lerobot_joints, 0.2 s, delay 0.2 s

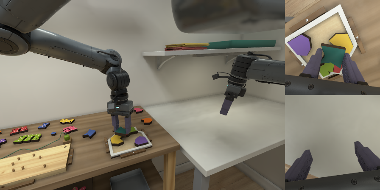R joints -39 2 -10 139 61 -91 92, 214 -245 99, 17 12 -98, 57 -82 0, 94. L joints 54 54 -92 120 -72 -34 112, 291 238 63, 0 1 -100, 63 78 1, 45. Torso joints 500. Base. Camera -221 325 365, 90 -32 -29, -35 -94 -4
{"right_j1.pos": -38.8, "right_j2.pos": 1.8, "right_j3.pos": -10.1, "right_j4.pos": 139.4, "right_j5.pos": 61.1, "right_j6.pos": -90.6, "right_j7.pos": 92.5, "right_grip.pos": 100, "left_j1.pos": 54.0, "left_j2.pos": 54.3, "left_j3.pos": -92.5, "left_j4.pos": 120.3, "left_j5.pos": -71.5, "left_j6.pos": -34.0, "left_j7.pos": 111.9, "left_grip.pos": 48, "t1.pos": 500.0, "forward.pos": 0.0, "left.pos": 0.0, "turn_left.pos": 0.0}

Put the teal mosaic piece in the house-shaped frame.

{"right_j1.pos": -38.8, "right_j2.pos": 1.7, "right_j3.pos": -10.1, "right_j4.pos": 139.4, "right_j5.pos": 61.2, "right_j6.pos": -90.5, "right_j7.pos": 92.4, "right_grip.pos": 100, "left_j1.pos": 48.8, "left_j2.pos": 60.2, "left_j3.pos": -91.7, "left_j4.pos": 124.5, "left_j5.pos": -68.1, "left_j6.pos": -37.5, "left_j7.pos": 138.0, "left_grip.pos": 38, "t1.pos": 500.2, "forward.pos": 0.0, "left.pos": 0.2, "turn_left.pos": 0.0}
